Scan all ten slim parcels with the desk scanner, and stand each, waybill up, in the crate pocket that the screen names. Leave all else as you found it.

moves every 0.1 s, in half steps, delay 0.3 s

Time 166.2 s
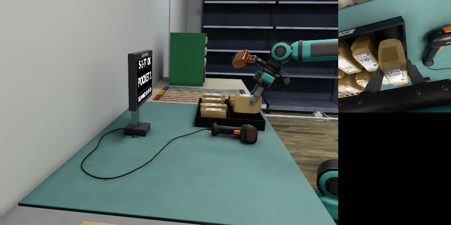C515 R593571566455589506487500401051

R502536499
R502518499500502500510
R502504499500502500509
hold
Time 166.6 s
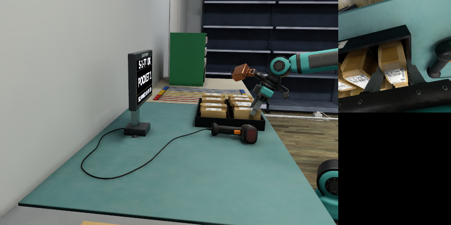C515 R593584566455589506487500401051

hold
hold
hold
R500458500
R501414502500500500540
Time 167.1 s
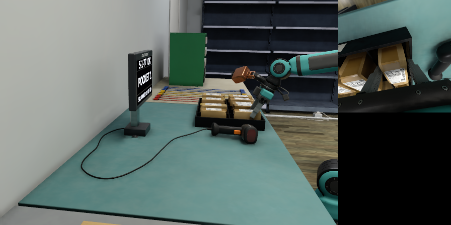C515 R593586566455589506486500401060

R503376512
R509366525
R516370549
R521378568
R526388579
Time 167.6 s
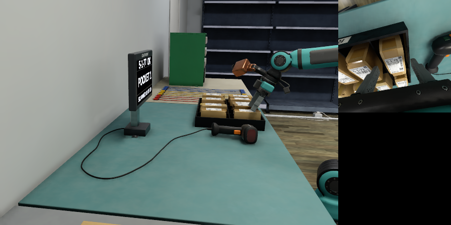C515 R593576566455589506486500401085

R526400579
R522416569
R518432556
R510458534
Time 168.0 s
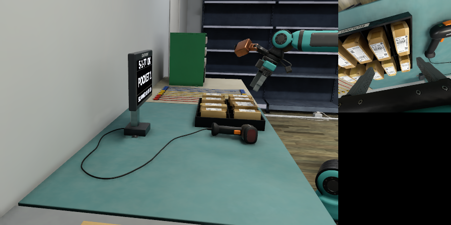C515 R596557574455589506486500401100

R507478517
hold
hold
hold
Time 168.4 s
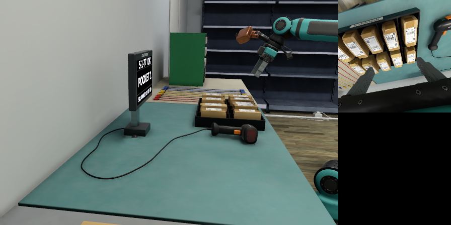C515 R599543586455589506486500401100

hold
hold
hold
hold
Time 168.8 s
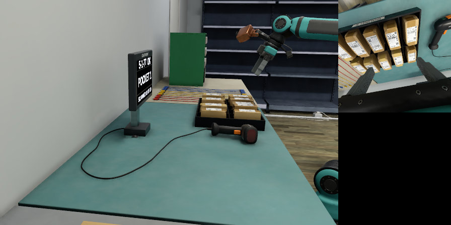C515 R599542587455589506486500401100

hold
hold
hold
hold
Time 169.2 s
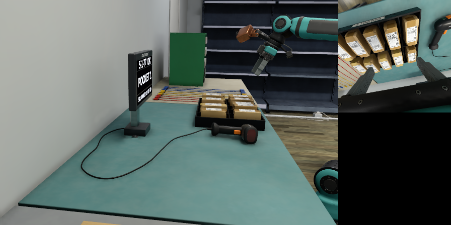C515 R599542587455589506486500401100

hold
